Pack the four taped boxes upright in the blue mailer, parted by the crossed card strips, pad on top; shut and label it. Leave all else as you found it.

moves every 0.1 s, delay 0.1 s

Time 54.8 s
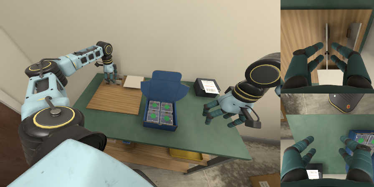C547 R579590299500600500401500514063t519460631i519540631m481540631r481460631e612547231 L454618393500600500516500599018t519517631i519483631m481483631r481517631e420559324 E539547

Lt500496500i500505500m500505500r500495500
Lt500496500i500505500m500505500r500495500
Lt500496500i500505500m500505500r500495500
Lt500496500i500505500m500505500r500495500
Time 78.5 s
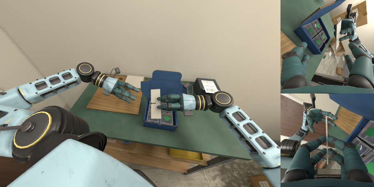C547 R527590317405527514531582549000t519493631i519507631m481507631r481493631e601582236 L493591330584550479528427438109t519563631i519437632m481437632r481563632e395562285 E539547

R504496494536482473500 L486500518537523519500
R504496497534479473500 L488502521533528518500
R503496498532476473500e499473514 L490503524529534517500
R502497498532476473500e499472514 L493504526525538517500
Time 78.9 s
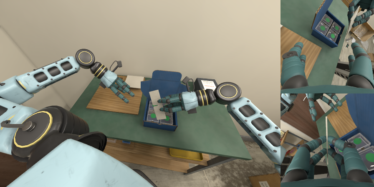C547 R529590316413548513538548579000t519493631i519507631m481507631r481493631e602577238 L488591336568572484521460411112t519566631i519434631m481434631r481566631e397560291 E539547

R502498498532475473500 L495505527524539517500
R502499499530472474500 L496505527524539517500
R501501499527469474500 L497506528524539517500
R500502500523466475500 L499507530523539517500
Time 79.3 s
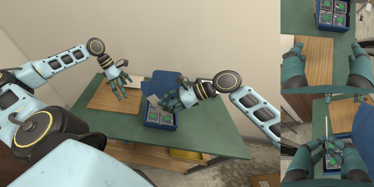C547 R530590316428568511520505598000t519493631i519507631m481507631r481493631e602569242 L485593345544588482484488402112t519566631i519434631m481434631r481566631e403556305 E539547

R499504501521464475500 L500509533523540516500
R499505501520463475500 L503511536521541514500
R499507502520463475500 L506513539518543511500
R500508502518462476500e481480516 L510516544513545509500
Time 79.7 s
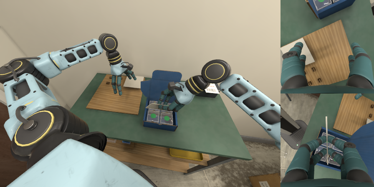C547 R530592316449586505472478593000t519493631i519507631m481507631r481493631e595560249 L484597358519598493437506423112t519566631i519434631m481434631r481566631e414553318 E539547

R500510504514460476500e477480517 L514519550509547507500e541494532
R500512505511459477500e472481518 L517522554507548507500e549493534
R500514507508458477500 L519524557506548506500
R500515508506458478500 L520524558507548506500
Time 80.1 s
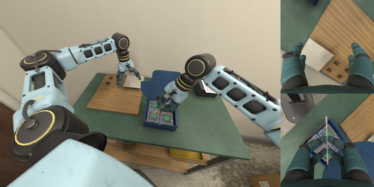C547 R530596318473596502428478566000t519493631i519507631m481507631r481493631e587554255 L488604375507600495406505467112t519566631i519434631m481434631r481566631e428551329 E539547

R501515509505460479500 L520523555507545505500
R501515512503466482500 L514516539505533504500
R502514515502474486500
R501509511501484492500 L502502506
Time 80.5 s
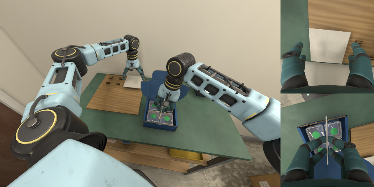C547 R531601322495600500404495528000t519493631i519507631m481507631r481493631e576552259 L494611392500600498401501513112t519566631i519434631m481434631r481566631e443552335 E539547

R501504505501492496500
hold
hold
R501499499500500500500
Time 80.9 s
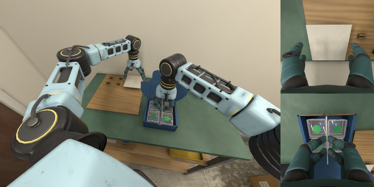C547 R532603325500600500402500517000t519493631i519507631m481507631r481493631e574552260 L494611393500600499401500516112t519566631i519434631m481434631r481566631e444552335 E539547

hold
hold
hold
R500504500
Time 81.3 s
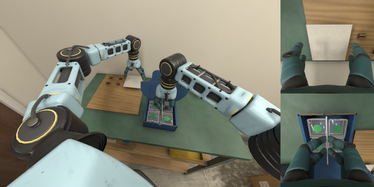C547 R532603325500600500402500517000t519493631i519507631m481507631r481493631e574552260 L494611393500600500401500516112t519566631i519434631m481434631r481566631e443552335 E539547

R500509503500501500500
R501512505
R501513505500502500500
R501511503
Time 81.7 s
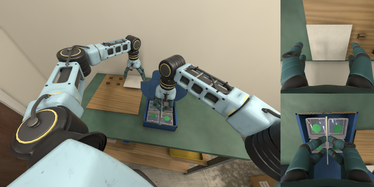C547 R532606326500600499402500518000t519493631i519507631m481507631r481493631e572554261 L494611393500600500401500516112t519566631i519434631m481434631r481566631e443552335 E539547

R500510501
R500509499
R500509498
R500511498
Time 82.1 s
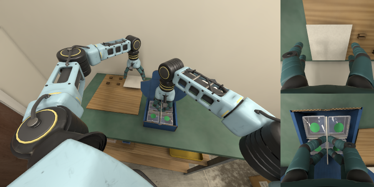C547 R532610327500600499402500519000t519493631i519507631m481507631r481493631e571555261 L494611393500600500401500516112t519566631i519434631m481434631r481566631e443552335 E539547

R500512498
R500514498
R500514498
R500510499
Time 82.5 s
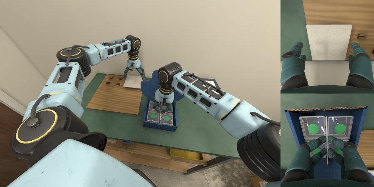C547 R532613327500600499402500519000t519493631i519507631m481507631r481493631e571557261 L494611393500600500401500516112t519566631i519434631m481434631r481566631e443552335 E539547

hold
hold
hold
hold
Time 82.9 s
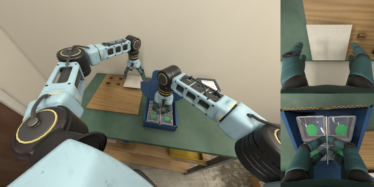C547 R532616327500600500402500519000t519493631i519507631m481507631r481493631e571558261 L494611393500600500401500516112t519566631i519434631m481434631r481566631e444552335 E539547

Rt500504499i500493497m500494498r500507497
Rt500501500i500501500m500499500r500499500
Rt500498500i500502500m500502500r500498500
Rt500496500i500504500m500504500r500496500
R500501498t500493500i500508500m500507500r500493500
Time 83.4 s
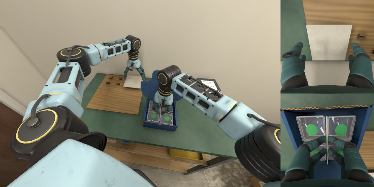C547 R532616327500600500402500519002t519490631i519509631m481509631r481491631e571558261 L494611393500600500401500516112t519566631i519434631m481434631r481566631e444552335 E539547

Rt500493500i500508500m500508500r500492500
Rt500493500i500508500m500508500r500492500
Ri500506500m500506500r500494500
Rr500495500
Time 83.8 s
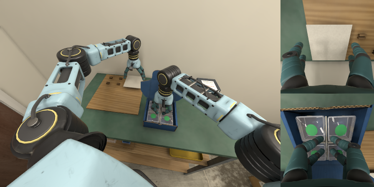C547 R531616327500600500402500519016t519483631i519516631m481516631r481485631e571558261 L494611393500600500401500516112t519566631i519434631m481434631r481566631e444552335 E539547

hold
hold
Ri500501500m500501501r500500501
Rt500500501i500500501
Ri500499501m500500501r500501501
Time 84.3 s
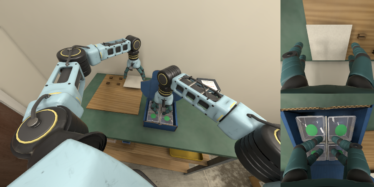C547 R531616327500600500402500519020t519482631i519518631m481518631r481482631e571558261 L494611393500600500401500516112t519566631i519434631m481434631r481566631e444552335 E539547

Rt500501500i500497500r500502501
Rt500501500m500499501
Ri500497499r500503500 Lt500503499i500497499m500498499r500502499
Rt500502500i500499500m500498500 Lt500511495i500489495m500489495r500511495
Rr500503500 Lt500521488i500479488m500479488r500521488
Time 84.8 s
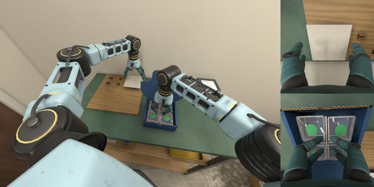C547 R531616327500600500402500519016t519484631i519515631m481517632r481484632e571558261 L494611393500600500401500516112t519570630i519430630m481431630r481569630e444552335 E539547

Rm500498500 Lt500523484i500476484m500476484r500524484
Lt500517487i500482486m500482486r500518486
R501501498500500500500r500501500
Rm500498500
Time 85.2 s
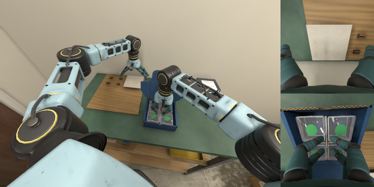C547 R531616327500600500402500519015t519485631i519515631m481516631r481486631e571558261 L494611393500600500401500516112t519592615i519409616m481409616r481591616e444552335 E539547

Li500498498m500498498r500502498
Lt500498502i500503502m500503502r500497502
Rr500499500 L499506500t500487508i500513508m500513508r500487508
L497515501i500513508m500513508r500487508
Rm500500499 L497523502t500489507i500506503m500506503r500494503
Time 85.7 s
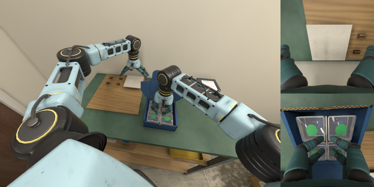C547 R532616327500600500402500519014t519485631i519515631m481514631r481486631e571558261 L494612393500600499401500516112t519586619i519415619m481414619r481586619e444553335 E539547

L497525502t500495503i500504503m500505503r500495503
Rm500501500r500499500 L498524500t500498501i500503502r500496502
L499521499501500500500t500499501i500502501m500501501r500498501
Rr500498500 L500515498i500501501m500501501r500499501
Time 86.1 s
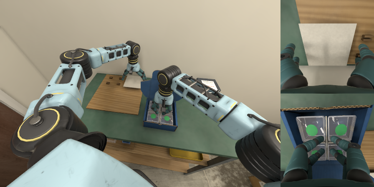C547 R532616327500600500402500519014t519485631i519515631m481514631r481486631e571558261 L493619394500600499401500516112t519579623i519420623m481420623r481580622e444555335 E539547

Ri500499500
hold
Lt500495503i500504502m500503502r500498501
Lt500493504i500507504m500506503r500495503
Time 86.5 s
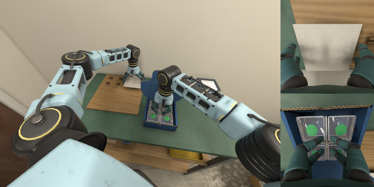C547 R532616327500600500402500519014t519485631i519515631m481515631r481485631e571558261 L493623394500600500401500516112t519579624i519421624m481421623r481579623e444556335 E539547

Lt500493504m500506504r500495503
L500499499t500494503i500505503r500496503
Lt500499500i500499500m500504503r500497503
L500499499t500501500m500500501r500497503
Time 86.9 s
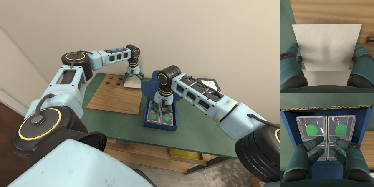C547 R532616327500600500402500519014t519485631i519515631m481515631r481485631e571558261 L493623394500600500401500516112t519572628i519426627m481426627r481575626e444556335 E539547

Lm500500499r500495503
Lm500500499
Lt500496501i500507503m500508504r500493503
Lt500494502i500511505m500513506r500489504
hold
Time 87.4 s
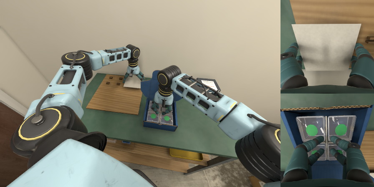C547 R532616327500600500402500519014t519485631i519515631m481515631r481484631e571558261 L493623394500600500401500516112t519571628i519426627m481427627r481572628e444556335 E539547

Rm500501501r500501500 Lm500511504r500489504
Lm500510504r500490504
Ri500501500 Li500508503
hold
Rm500502500
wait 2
R501483492t500491499i500508500m500510500r500492500e507490498 L500488497
R505468485t500489499i500510500m500511500e517482496 L499474494
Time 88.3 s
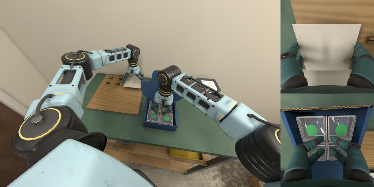C547 R532616327500600500402500519014t519485631i519516631m481515631r481485631e571558261 L493623394500600500401500516112t519571628i519427627m481428628r481571628e444556335 E539547

R519461478t500492500i500507500m500508500r500493500 L498460488
R535467473500499500500t500498501i500502500m500502500 L495455480
R547475471t500501501m500499500 L489463467500502500500
R554480470 L482475455499504500500t500495502m500509503r500489504
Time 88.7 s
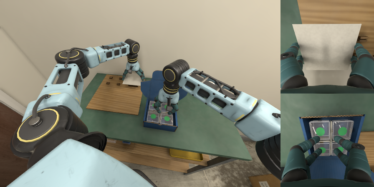C547 R536606322500600500402500519032t519475631i519524631m481525631r481478631e580553258 L492613391500600500401500516112t519571628i519428627m481428628r481571628e440553334 E539547

R556483470499499500500e547491469 L475487445499505500500
R556483470e544492467 L471494439499506500500e450502470
R556483470e541493464 L469497435499506500500
R556482469499499500500e537496464 L470498433499507500500
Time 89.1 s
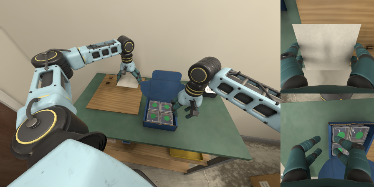C547 R556599311500600500402500518030t519477631i519523631m481524631r481477631e600550245 L484606373500600501402500521112t519571628i519427627m481428627r481571628e421552324 E539547

R557483469e534495462 L470499433499507501500
R554484471 L472499437499506501500
R539489479500499500500 L479500454498504501500
R521493488
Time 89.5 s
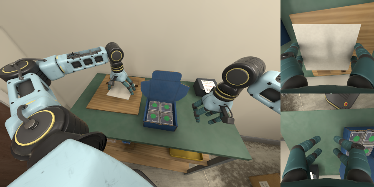C547 R574594302500600500401499517030t519477631i519523631m481524631r481477631e610549234 L474607352500600502404500528112t519571628i519427627m481428627r481571628e407555311 E539547

L496500490498501500500
hold
R501500499
hold
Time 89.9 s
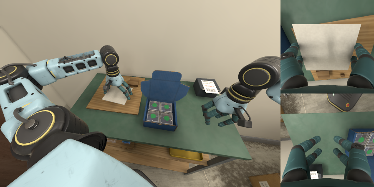C547 R577593301499600500401499516030t519477631i519523631m481524631r481477631e611549232 L473607348500600500405500530112t519571628i519427627m481428627r481571628e406555310 E539547

hold
hold
R501500498
hold
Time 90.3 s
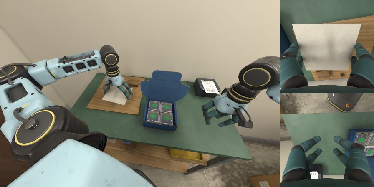C547 R578593301500600500401500516030t519477631i519523631m481524631r481477631e611549232 L473607348500600500404500530112t519571628i519427627m481428627r481571628e406555310 E539547

L499499498
hold
hold
hold
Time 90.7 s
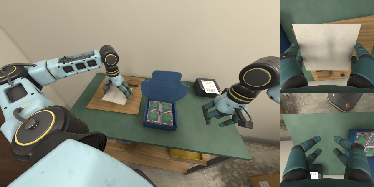C547 R578593301500600500401500516030t519477631i519523631m481524631r481477631e611549232 L473607348500600500404500530112t519571628i519427627m481428627r481571628e406555310 E539547

hold
L501500499
R501499498 L502499500 B500499502
R502499497500501500500 L504499500500501500500 B499499504
R503499496 L505499501i500507503m500508503r500488504 B499499505
R504500496500502500500 L507499502501502500500 B499498507
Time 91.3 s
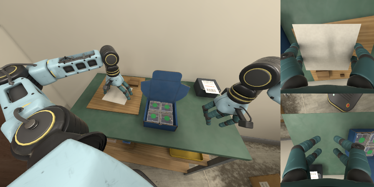C547 R578593300500600500401500517030t519477631i519523631m481524631r481477631e611549232 L473607348500600500405500530112t519571628i519427627m481428627r481571628e407555310 E539547

R504500496500502500500 L508499504501502500500 B499497509
R506500495500503500500 L511499505500503500500 B498497511
R507500494500503500500 L512499505500503500500 B498497512
R508499494500503500500 L514499505500504500500 B497496513
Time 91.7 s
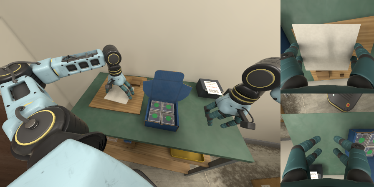C547 R580593299500600500402500519030t519477631i519523631m481524631r481477631e612549231 L476607350500600500405500533112t519570628i519427627m481427627r481570628e409554313 E539547

R509499493500504500500 L515499506501504500500 B497496515
R510499492500504500500 L518499507501504500500 B497496517
R510500492500504500500 L519499508501504500500 B497495518
R510500492500505500500 L520500509500505500500 B497494519
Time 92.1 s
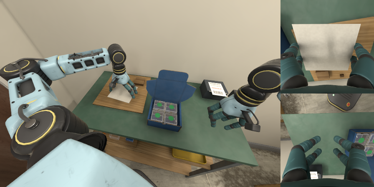C547 R583593298500600500403500523030t519477631i519523631m481524631r481477631e614549228 L481607353500600500407500537112t519570628i519427627m481427627r481570628e413554318 E539547

R511500491500505500500 L522499508500505499500 B497494520
R512499490500506500500 L523499508500505499500 B497494521
R512499489500506499500 L524499509501505499500 B496494522
R512499489500506499500 L525499509501506500500 B496494523
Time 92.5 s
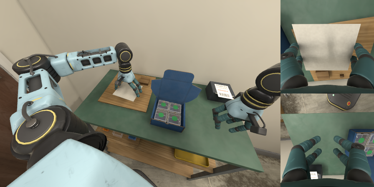C547 R586593295500600500404500529030t519477631i519523631m481524631r481477631e615550225 L488607356500600500409500542112t519570628i519427627m481427627r481570628e419553323 E539547

R512499488500506500500 L526499508501506500500 B496494524
R513499488500506500500 L527499508500506500500e527495516 B496493525
R513500488500506500500 L528499508500507500500e527493515 B496493525
R513500487500506500500 L528499507500507500500 B496493525
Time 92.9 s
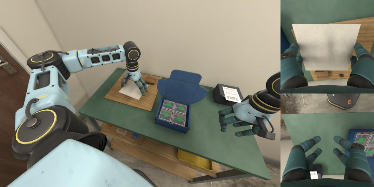C547 R590593292500600500407500536030t519477631i519523631m481524631r481477631e617550221 L497607359500600500412500548112t519570628i519427627m481427627r481570628e427552328 E539547

R513500487500506500500 L529499507501507500500 B496493525
R512499487500506500500e505499485 L528499507501506500500 B495493525
R512499486500506500500e504497487 L529499506501506499500 B496493525
R512499486500507500500 L528499505501506499500 B496493525
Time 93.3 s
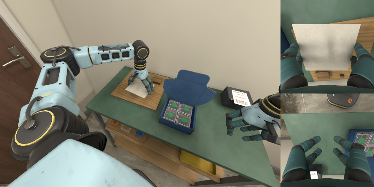C547 R594593288500600500409500542030t519477631i519523631m481524631r481477631e619550216 L506607362499600500416500555112t519570628i519427627m481427627r481570628e436550332 E539547

R511500486500507500500 L529499505500506499500 B496493525
R511501486500506500500 L528499505500506500500 B496493524
R510500486500506500500 L527499504500506500500 B496494524
R510499487500506500500 L526499503501506500500 B496494523
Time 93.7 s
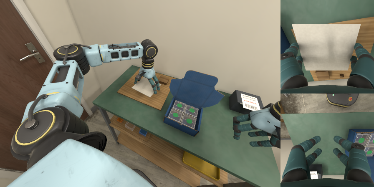C547 R598593284500600500412500548030t519477631i519523631m481524631r481477631e620550211 L515607364500600500420500560112t519570628i519427627m481427627r481570628e444550335 E539547

R509499487500506500500 L526500503501506499500 B496494522
R508499488500505500500 L524499502501506499500 B496494521
R508500488500505500500 L524499501500505499500 B497495520
R507500489500505500500 L522499501500505500500 B497495518
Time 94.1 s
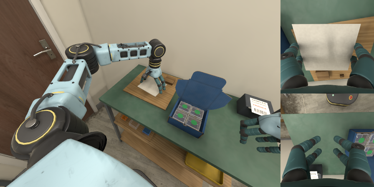C547 R601593280500600500416500554030t519477631i519523631m481524631r481477631e621550207 L523607366500600500424500565112t519570628i519427627m481427627r481570628e452550337 E539547

R507500489499505500500 L521500501500504500500 B497495517
R506500490499504500500 L519500501501504500500 B497495516
R505499490500504500500 L517499499501504500500 B498496515
R504499491500503500500 L515499499 B498497513
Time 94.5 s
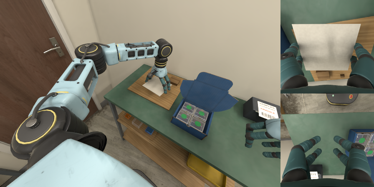C547 R604593276500600500419500559030t519477631i519523631m481524631r481477631e622551203 L531607366500600500428500570112t519570628i519427627m481427627r481570628e460550337 E539547

R504499493500503500500 L513499500500503500500 B498497511
R503499494 L511499500500502499500 B498497510
R502499494500502500500 L509499499500502499500 B499498508
R502500495500502500500 L507499499501502499500 B499498506
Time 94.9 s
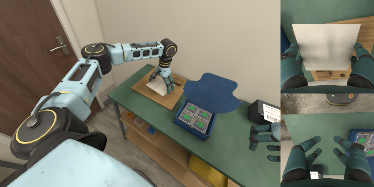C547 R605593274500600500421500561030t519477631i519523631m481524631r481477631e622551201 L535607367500600500430500572112t519570628i519427627m481427627r481570628e464550338 E539547

R501500496 L505500500 B499499504
L503500499500501500500 B499499503
L501499499
L500499499
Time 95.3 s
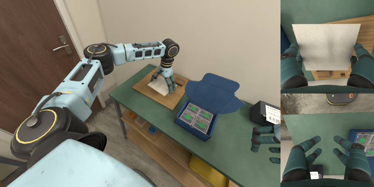C547 R606593273500600500422500563030t519477631i519523631m481524631r481477631e622551199 L538607367500600500432500573112t519570628i519427627m481427627r481570628e466550337 E539547

hold
hold
hold
E496500
E478500
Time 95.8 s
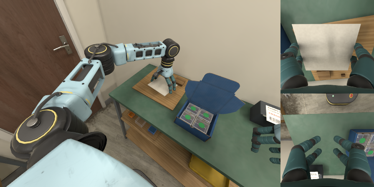C547 R606593273500600500422500563030t519477631i519523631m481524631r481477631e622551199 L538607367500600500432500573112t519570628i519427627m481427627r481570628e467550337 E539547

E449500
E414500
E384500
E366500
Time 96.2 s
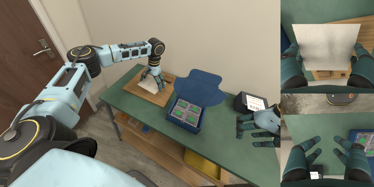C547 R593593295500600500410500544030t519477631i519523631m481524631r481477631e625551226 L506607371500600500417500556112t519570628i519427627m481427627r481570628e443550326 E526547

E363500
Lm500510505 E376500
E402500
E438500
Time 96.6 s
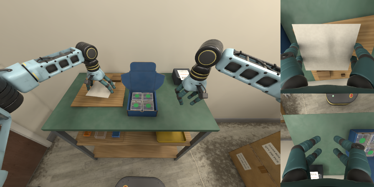C547 R551593329500600500400500495030t519477631i519523631m481524631r481477631e612551284 L438606354500600500400500510112t519570628i519427627m481427627r481570628e404550285 E498547

hold
hold
Lm500509504r500488505
hold
